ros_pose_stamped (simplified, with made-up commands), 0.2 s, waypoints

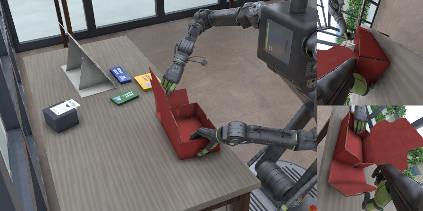R 491 -215 86, 34 -11 -93, 60 79 13, 29, tips 17 16 107, 16 77 108, 6 43 74, -10 40 66, -21 39 59. L 521 130 19, 52 -17 -84, 9 99 -14, 5, tips 11 -35 123, 20 -55 123, 3 -56 126, -12 -60 121, -28 -61 109. Base. Camera 1037 1165 975, -28 -80 -54, -93 37 -7
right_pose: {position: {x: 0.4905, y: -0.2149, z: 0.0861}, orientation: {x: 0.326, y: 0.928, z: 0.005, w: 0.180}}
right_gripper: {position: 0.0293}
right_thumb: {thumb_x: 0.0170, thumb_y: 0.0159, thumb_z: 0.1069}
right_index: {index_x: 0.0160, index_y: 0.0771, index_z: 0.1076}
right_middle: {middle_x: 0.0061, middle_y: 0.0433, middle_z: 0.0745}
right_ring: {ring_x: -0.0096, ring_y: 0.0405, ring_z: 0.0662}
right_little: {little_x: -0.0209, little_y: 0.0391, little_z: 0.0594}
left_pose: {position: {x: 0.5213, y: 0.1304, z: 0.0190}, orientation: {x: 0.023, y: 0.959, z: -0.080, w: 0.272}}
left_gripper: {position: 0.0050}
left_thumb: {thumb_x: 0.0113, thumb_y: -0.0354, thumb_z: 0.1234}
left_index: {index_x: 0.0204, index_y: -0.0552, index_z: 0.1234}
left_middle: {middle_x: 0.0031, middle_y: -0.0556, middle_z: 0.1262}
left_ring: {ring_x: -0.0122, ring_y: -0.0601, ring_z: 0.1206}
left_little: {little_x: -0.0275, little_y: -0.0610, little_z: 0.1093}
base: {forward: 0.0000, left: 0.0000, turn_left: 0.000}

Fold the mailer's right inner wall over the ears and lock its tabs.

right_pose: {position: {x: 0.4956, y: -0.1868, z: 0.0909}, orientation: {x: 0.326, y: 0.928, z: 0.006, w: 0.180}}
right_gripper: {position: 0.0285}
right_thumb: {thumb_x: 0.0174, thumb_y: 0.0158, thumb_z: 0.1062}
right_index: {index_x: 0.0156, index_y: 0.0771, index_z: 0.1075}
right_middle: {middle_x: 0.0058, middle_y: 0.0433, middle_z: 0.0748}
right_ring: {ring_x: -0.0097, ring_y: 0.0407, ring_z: 0.0663}
right_little: {little_x: -0.0215, little_y: 0.0391, little_z: 0.0601}
left_pose: {position: {x: 0.5193, y: 0.1307, z: -0.0008}, orientation: {x: 0.028, y: 0.958, z: -0.077, w: 0.274}}
left_gripper: {position: 0.0003}
left_thumb: {thumb_x: 0.0163, thumb_y: -0.0461, thumb_z: 0.1203}
left_index: {index_x: 0.0203, index_y: -0.0534, index_z: 0.1228}
left_middle: {middle_x: 0.0039, middle_y: -0.0488, middle_z: 0.1234}
left_ring: {ring_x: -0.0120, ring_y: -0.0604, ring_z: 0.1203}
left_little: {little_x: -0.0271, little_y: -0.0602, little_z: 0.1093}
base: {forward: 0.0000, left: -0.0001, turn_left: 0.000}
